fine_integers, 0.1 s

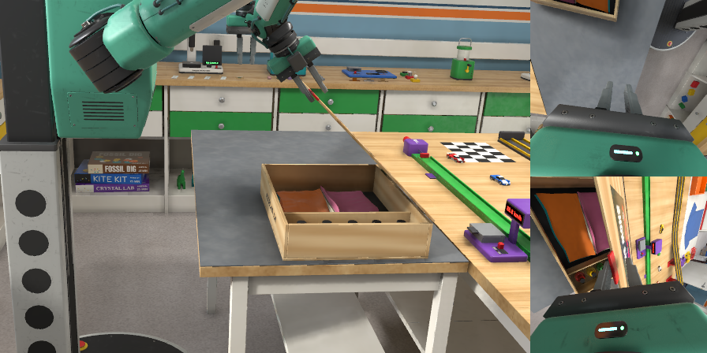R 520 -15 331, 60 2 -80, 80 0 60, 27. L 389 329 348, 1 0 -100, -100 -1 -1, 22. Base. Camera 200 -1464 628, 14 94 -33, 99 -13 5
52032,-1456,33062,18505,18640,6391,2661,38933,32931,34789,-22265,22087,-132,2232,0,0,0

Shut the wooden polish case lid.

49519,-1495,30189,18396,18544,6483,2647,38930,32932,34794,-22264,22085,-131,2232,1,-13,-4
